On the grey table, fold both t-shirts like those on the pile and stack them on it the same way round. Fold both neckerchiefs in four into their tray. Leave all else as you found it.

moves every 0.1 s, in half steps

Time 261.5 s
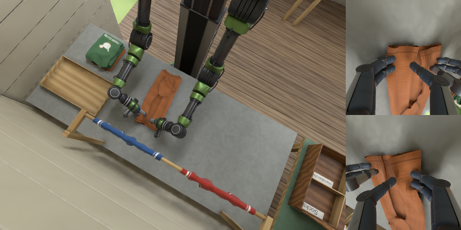C576 R461778321535591479419541543030t500476646i512523646m488523646e465716416 L484779305465592518419460543033t500523646i512473647m488473647e559715361

R476482516 L517452495i500498500m500498500
R476474516502504502500 L517452493498504500500i500506500m500505500
R475470519505508503500 L517456493496508499500i500507500m500507500
R473464519507512505500 L517460491495512497500i500506500
R471462519509512505500 L517464491495514495500m500503500
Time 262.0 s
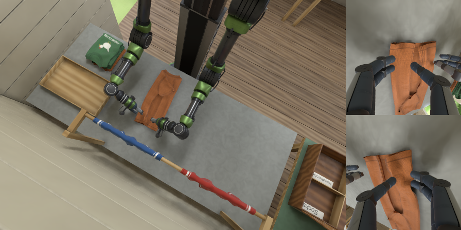C576 R456774324533592480420539546030t500476646i512523647m488523646e464717419 L487771304465592518420461546031t500524646i512475647m488475647e560716362

R471460519509512505500 L517468493495514495500
R471462519509510503500 L515474493495512495500
R474464517507510503500 L513482496495510497500
R480470514 L510486496
R488480510 L506492499498504498500
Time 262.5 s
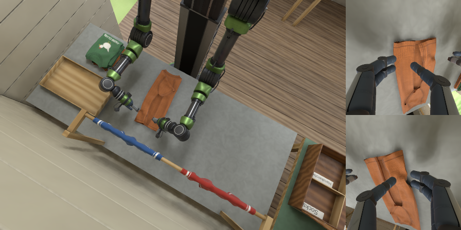C576 R451767327530594482423535554030t500476646i512523647m488523646e464717421 L490767302470594518423465553030t500524646i512477647m488477647e559715360

R495490507502502502500 L504494499
hold
R500498502
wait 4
R502498502
hold
hold
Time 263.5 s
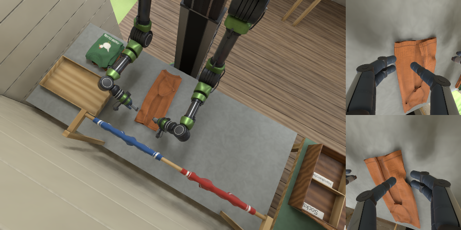C576 R450766328529594483423533555030t500476646i512523647m488523646e464717422 L490766302470594518423465554030t500524646i512477647m488477647e559715360

B496500500
B484501500
B469501499
B462502498
R508490511 B467501499
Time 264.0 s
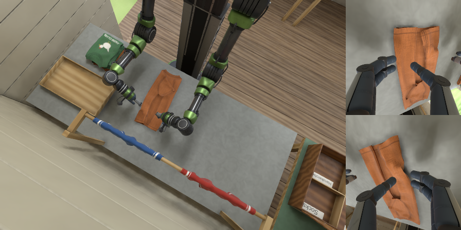C576 R456766338529594483423533555030t500476646i512523647m488523646e470718431 L496766312470594518424465554030t500524646i512477647m488477647e565715369

L503496506 B482501500
hold
R489510484
hold
hold
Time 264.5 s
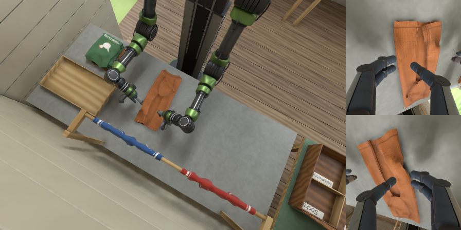C576 R457767339529594484423533555030t500476646i512523647m488523646e472717433 L496767313471594518423465554030t500524646i512477647m488477647e567715372

hold
hold
hold
hold
hold
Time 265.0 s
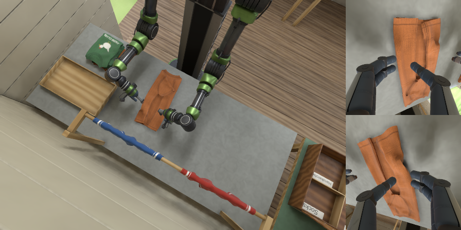C576 R458766341529594483423533555030t500476646i512523647m488523646e472717434 L498766315470594518423465554030t500524646i512477647m488477647e567715372

hold
hold
hold
hold
R498500500497498505500 L500500500494502501500
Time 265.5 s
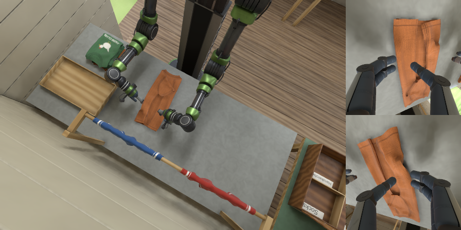C576 R458766340529594483423533555030t500476646i512523647m488523646e472717434 L498766314470594518423465554030t500524646i512477647m488477647e567715372

R493502495493494509500 L497502494488506502500
R488506490487488516500 L494504489481510505500
R484506487482484523500 L491506485473514507500
R481506485476480528500 L491506483467518510500
R479506483473478533500 L491506481461520511500
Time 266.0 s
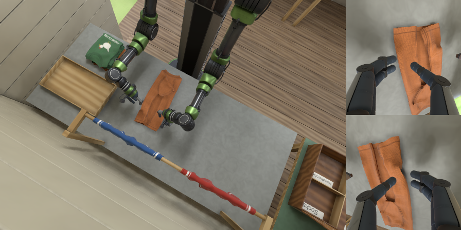C576 R454767338519595476415528545030t500476646i512523647m488523646e473717434 L496767311468594506429472565030t500524646i512477647m488477647e567715373

R479504481472476535500 L490504479459520511500
R476504480472476535500 L490502477457522511500
R478502479472474537500 L488500476457522511500
R478500477472474537500 L488500476457524509500
R480496477474472537500 L488496476457526509500
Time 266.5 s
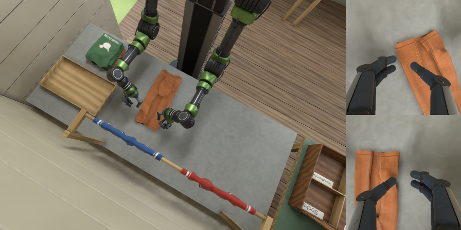C576 R450768333502591460404513525030t500476646i512523647m488523646e474718436 L494768306460591485442487580030t500524646i512477647m488477647e568716376

R480492477474472535500 L490494477459526507500
R480490477474472535500 L492492477459526509500
R482488479474472537500 L490490477459526509500
R484488478476470537500 L490490477459528507500
R486488480476470537500 L490488479459528507500
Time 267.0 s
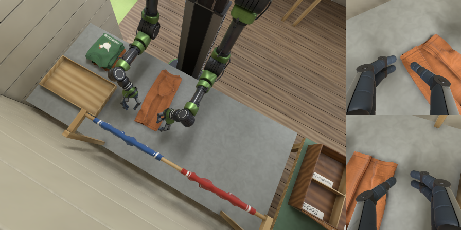C576 R446766328490582444400492506030t500476646i512523647m488523646e475718437 L491766301452582469457508590030t500524646i512477647m488477647e568717378

R486488480476470537500 L491488481458528505500
R488486480478468536500 L491488483461530507500
R491484481477468534500 L489486486460530505500
R493482481479468534500 L490484488460530505500
R493482483477468534500 L492484489460530505500
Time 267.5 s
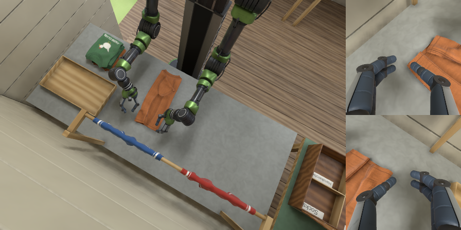C576 R443763324486570430406469488030t500476646i512523647m488523646e475719437 L489764297442570459474531591030t500524646i512477647m488477647e569718379

R495480483478468536500 L492484491460532505500
R498480486480466536500 L492484491462532504500
R500480488480466536500 L493484493462532502500
R500482490482466536500 L493484495462532502500
R502482489482466536500 L494484499462534500500
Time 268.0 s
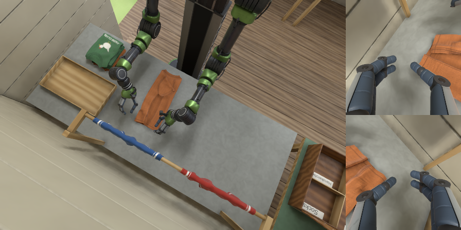C576 R443759320488556418420446475030t500476646i512523647m488523646e476719438 L487761295431558457492554584030t500524646i512477647m488477647e570718380

R504482489484464535500 L494484501462534500500
R506482489484464535500 L494484501464534500500
R507484491484464535500 L494484501464534500500
R509486492483464533500 L494486501464534500500
R509488494483464533500 L494488503464534500500
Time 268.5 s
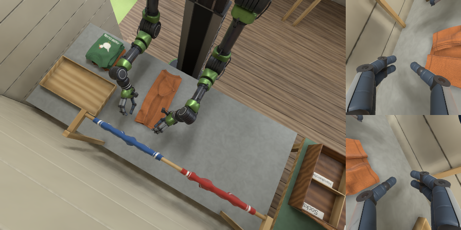C576 R444756318497545411442426465030t500476646i512523647m488523646e476719438 L486758295421548461510573568030t500524646i512477647m488477647e570718381

R511488496485464533500 L495490507463534498500
R512490498486462535500 L495490509465536498500
R514490498488462535500 L496490511465536496500
R514490500488462535500 L498492511465536496500
R514492500488462535500 L498492511465536496500
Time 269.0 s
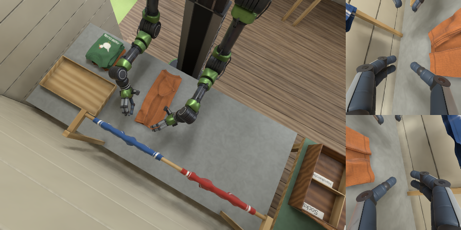C576 R447754317511537408470413461030t500476646i512523647m488523646e476719438 L485756297414541470525586545030t500524646i512477647m488477647e570718381

R516494501488462535500 L498496513465536496500
R516496501488462535500 L498496513467536496500
R517498503490462534500 L500498514467538496500
R515498504491464532500 L500498512468536493500
R511498504494474523500 L502500510477526496500
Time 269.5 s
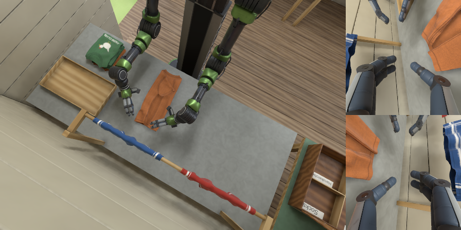C576 R450754317526535410500407464030t500476646i512523647m488523646e476719438 L484756299409539483536592518030t500524646i512477647m488477647e570719381

R507500503496484515500 L501500506485516496500
hold
R502498502
L500498502500500500500
hold
R502498502498498502500 L500498502500502500500
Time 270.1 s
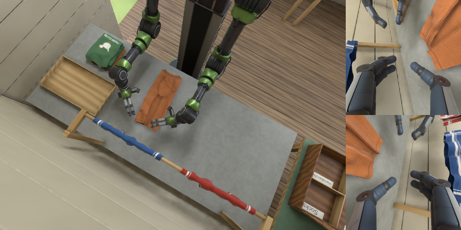C576 R450754317529535411505406465030t500476646i512523647m488523646e476719438 L484756300409539485537592512030t500524646i512477647m488477647e570718381

R507500503498488511500 L501500506491512497500
R511502504495478519500 L502502510481522495500
R514504508495468527500 L502504514472530493500
R515504508493464532500 L503504516468536493500
R516506509492462534500 L503504516468538491500
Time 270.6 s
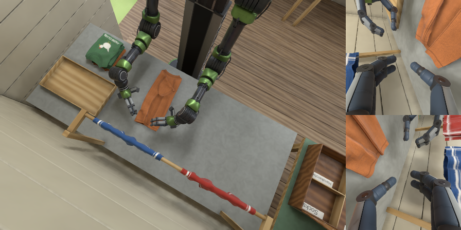C576 R453754318538537415524407471030t500476646i512523647m488523646e476719437 L484756301409541495541591494030t500524646i512477647m488477647e570718381

R516506509492460534500 L505506515468538491500
R516508509494460534500 L505506515470538489500
R516510509496460535500 L505508515470538489500
R516512509496460535500 L505510515470538489500
R516514511496460535500 L505512515470538489500
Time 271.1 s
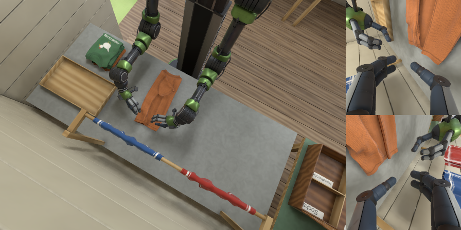C576 R456757320550544425550415484030t500476646i512523647m488523646e476719436 L485758304412547509542584465030t500524646i512477647m488477647e570718381

R516514511496460535500 L506514513469538487500
R514516512498460535500 L506514513469538487500
R512516510498460535500 L506514511469540487500
R510516509497460533500 L504514511469540487500
R510518509499460533500 L506516509471538485500
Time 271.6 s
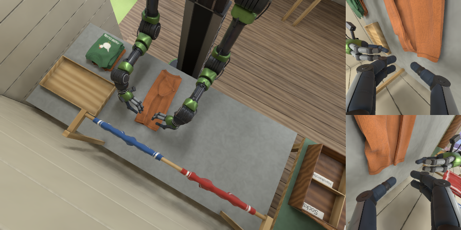C576 R458760322557555439570429502030t500476646i512523647m488523646e476718435 L486762307421557520536571439030t500524646i512477647m488477647e569718381

R509518507500460535500 L504516510471538485500
R509518507500462535500 L506516509471538483500
R509518507500462535500 L504516510471538483500
R507518507502462534500 L505516507471538483500
R507518505502460534500 L503516506471538485500
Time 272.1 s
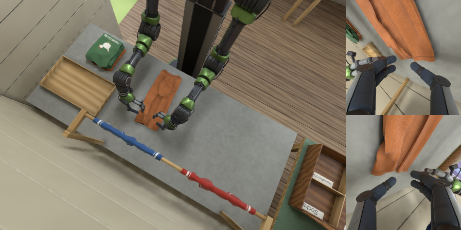C576 R460764323557568454581446522030t500476646i512523647m488523646e476718433 L487765308434570526525554419030t500524646i512477647m488477647e567718380

R505518503502460536500 L503516504473538482500
R504518501502460536500 L500516502473538482500
R502516498502460536500 L500514500472538480500
R502516498504462534500 L498514498472538480500
R501514496504462534500 L498514498472538478500
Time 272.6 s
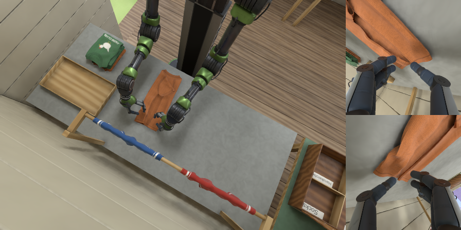C576 R460768323550581470583465543030t500476646i512523647m488523646e477717430 L487769308450582528508536407030t500524646i512477647m488477647e565717380

R501516496504462536500 L497512496472538478500
R501512494504462536500 L497512496472538478500
R501510494504460536500 L495508497472538480500
R501508494506462535500 L495506497474536478500
R501506492506462535500 L493502497474536478500
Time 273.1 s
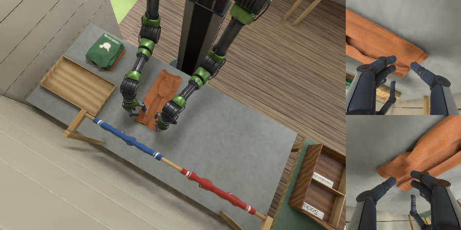C576 R460771322536592484576482563030t500476646i512523647m488523646e478715426 L487771307469593522488519403030t500524646i512477647m488477647e562716379

R500502490508462535500 L493500493474536476500
R500500486508462535500 L490500491474536476500
R499500482508462535500 L488500490474536476500
R497500480508464537500 L486500488474536476500
R497500480508466535500 L486498488476534478500
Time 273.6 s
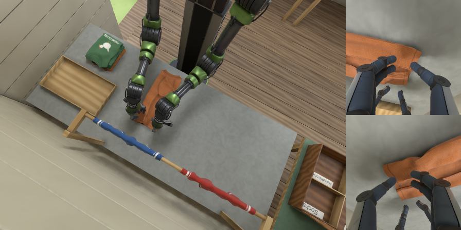C576 R459772319515599495560494579030t500476646i512523646m488523646e479713421 L485772305489599510467506406030t500524646i512477647m488477647e558715378

R497498480505468532500 L486498488478530479500
R499500484504472526500 L488498490481526483500
R498498486503478520500 L490498491484520487500
hold
R500498498501494508500
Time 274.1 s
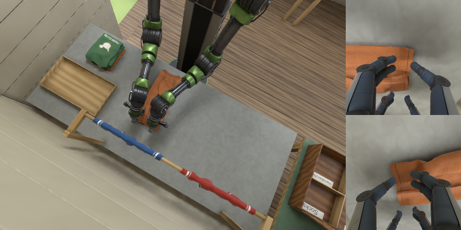C576 R458772316501600500548500588030t500476646i512523647m488523646e481712417 L483772303500600500453500412030t500524646i512477647m488477647e555714378

L500498500498502498500
hold
hold
hold
R500510502 L500510502
R500520500 L500520502
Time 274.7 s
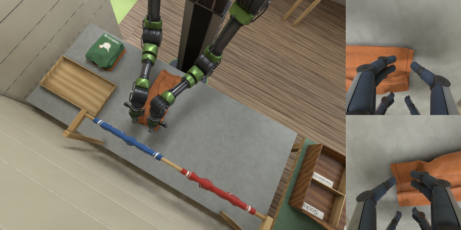C576 R458773316500600500547500588030t500476646i512523646m488523646e481712417 L483773302500600500453500412030t500524646i512477647m488477647e555714378

R500530500 L500530502
R500534500 L500534502
R500536500 L500536502
R500534500 L503534504
R500524500 L502524502
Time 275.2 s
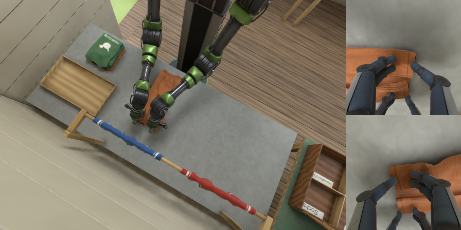C576 R458779316500600500547500588030t500476646i512523646m488523646e481711416 L483779302500600500453500412030t500524646i512477647m488477647e554713377

hold
R500504502
L500500502
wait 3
R500500502 L500500502
R500506502 L502508502
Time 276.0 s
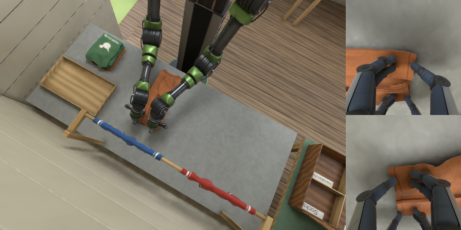C576 R458781316500600500547500588030t500476646i512523647m488523646e481711416 L483780302500600500453500412030t500524646i512477647m488477647e554713377

R500514502 L502516502
R500516502 L502520502
R500516502 L500516502
R502512502 L500514502
Lt500501500
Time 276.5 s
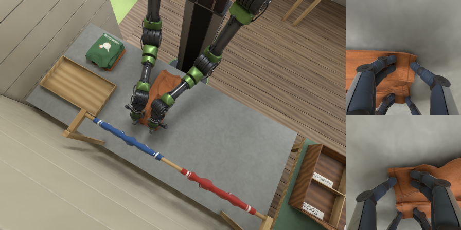C576 R458783316500600500547500588029t500476646i512523646m488522646e480711415 L483783302500600500453500412029t500523645i512477647m488477647e554713377

L500510502
R500508502m500501501 L500508502
Rt500499500
Lm500501500
Rm500501501 Lt500502501
hold
Rm500502501
hold
Ri500500501
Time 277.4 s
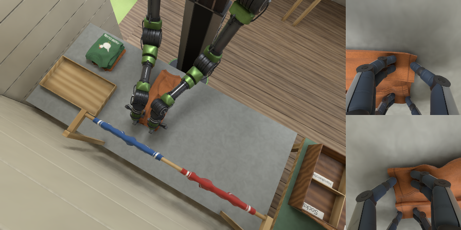C576 R458783316500600500547500588029t500476645i512523647m488523646e480710415 L483783302500600500453500412029t500523645i512477647m488477647e554713377

Lt500501501i500501500m500501500
R503508506t500504500i500495500m500496501 L503508506t500496500i500505500m500505500
R503506508 L505506507t500495500
R506506509t500504500i500494500m500496500 L506506509t500495500i500505500m500505500
R506506511t500504500i500495500m500495500 L508506511t500495500i500505500m500505500
R506506513t500504500i500495500m500495500 L508508513t500495500i500505500m500505500
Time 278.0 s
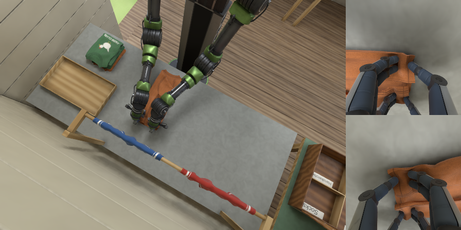C576 R458783316500600500547500588019t500481645i512517647m488518646e481711416 L484783303500600499453499412018t500517645i512483647m488483646e554713377

R506506513t500504500i500495500 L508508513t500495500i500505500m500505500
R506506513t500504500i500495500m500496500 L506506513t500495500i500505500m500505500
R506506511t500504500i500495500m500496500 L506506513t500495500i500505500m500504500
R504506511t500504500i500495500 Lt500495500i500505500m500505500
Rt500504500i500495500m500497501 L506508509t500499500i500505500m500505500
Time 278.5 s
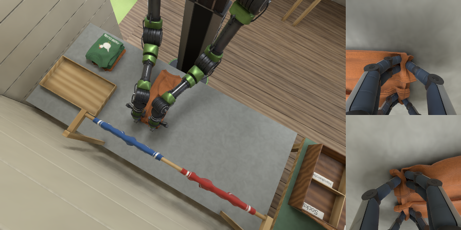C576 R459783318500600499547501588008t500486645i512511647m488512646e481712418 L484782304500600499453499412008t500513646i512488647m488488647e555714379

R503508508t500505500i500495500m500497501 Li500506500m500505500
Rt500505500i500494500m500496501 Li500506500m500505500
Rt500505500i500494500m500496501 Li500506500m500506500
R501508504t500500499i500493499m500495500 L503508504t500499499i500507499m500506499
Ri500493499m500494500 Li500508499m500507499
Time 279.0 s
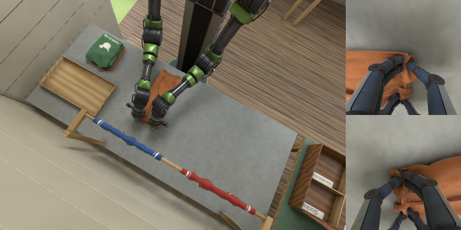C576 R459783318500600499547501588002t500487646i512505647m488508647e481712418 L485782305500600499453499412005t500515646i512493648m488494647e556714379

Rt500500499m500494499 Lt500497499i500503499m500502499
Rt500507498i500495498m500496498 Lt500487495i500509495m500509496
Rt500517493i500489494m500490495 Lt500478490i500516491m500515492
R500506502t500525487i500483489m500484491 Lt500474486i500520489m500520489
Rt500525486i500482489m500483491 L503506504
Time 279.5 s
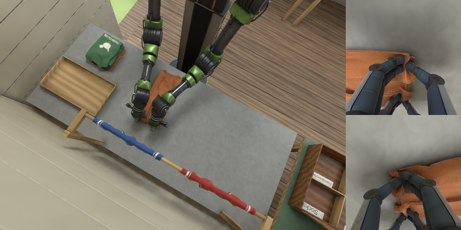C576 R459783318500600500547501588000t500490644i512502646m488504645e481712418 L485783305500600499453499412000t500513645i512495647m488495646e556714379

hold
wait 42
R503494506 L503496506
R504482510 L505484507502500500500
R506464513502500498500 L508466513
R509446519 L509446517
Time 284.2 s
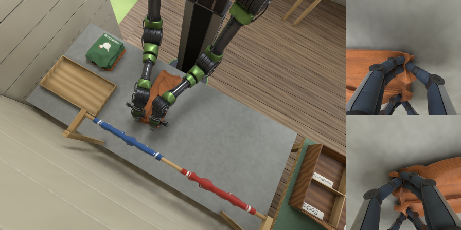C576 R460780319500600500547500588000t500490644i512502646m488503645e481713419 L485780306500600500453500412000t500513645i512495647m488496646e556715380

R512430524498500500500 L512430522
R516422532496500503500 L513422530496502503500
R517420538494500503500 L517422538494502503500
R520424543493500505500 L520424543492500503500
R520434547493500505500 L522432547492500503500
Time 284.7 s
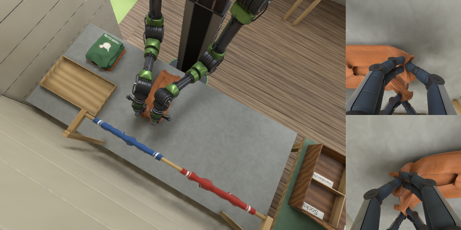C576 R462766325499600497547504588000t500490644i512502646m488503645e483716427 L488766312498600497452497412000t500513645i512495647m488496646e561718385

R521444549493500505500 L523442549492500503500
R520456545492500503500 L520456545492500503500
R517468540 L517468540494500503500
R513480526 L513480526496500503500
hold
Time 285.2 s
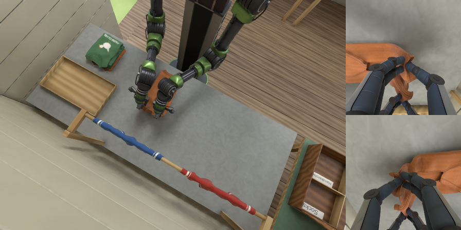C576 R466759333497600493547508588000t500490644i512502646m488503645e485719436 L491759319496600493453492412000t500513645i512495647m488496646e567720392

hold
hold
R500498502
hold
hold
R501498504 L501498504
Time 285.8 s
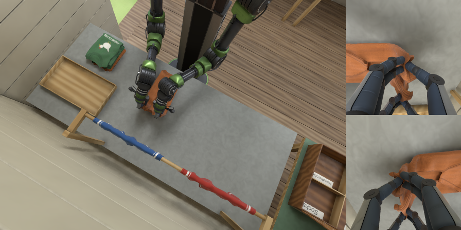C576 R466758333497600493547508588000t500490644i512502646m488503645e485719437 L491758319496600493453492412000t500513645i512495647m488496646e568720392

R504492511496500503500 L504492511498500500500
R510486523494500503500 L510486523494500503500
R517476538491500506500 L517476538490500504500
R523468553489500506500 L524468555489500506500
R532466568487500508500 L528464568487500508500
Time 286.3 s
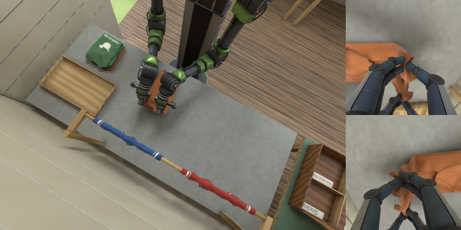C576 R468755338494599488547513587000t500490644i512502646m488503645e486721443 L494755325494599489453487413000t500513645i512495647m488496646e572721396

R535468577485500509500 L534468577485498509500
R538476583484500511500 L536476583483498509500
R539484585482500511500 L539484585483500509500
R539490587482500511500 L541490588481500509500
R540496591481500509500 L541494588481500509500
